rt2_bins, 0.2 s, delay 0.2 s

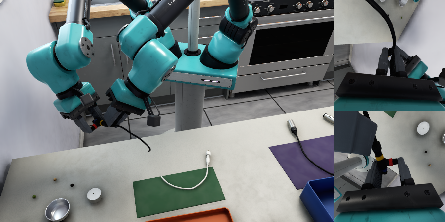R 746 -131 158, 5 39 -92, 94 -34 -9, 36. L 747 -65 189, 38 -56 -73, 53 -52 67, 9. Camera 1184 213 638, -73 -22 -65, -27 96 -2

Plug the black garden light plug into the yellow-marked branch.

0 128 128 128 128 128 128 255 127 125 126 127 128 129 255
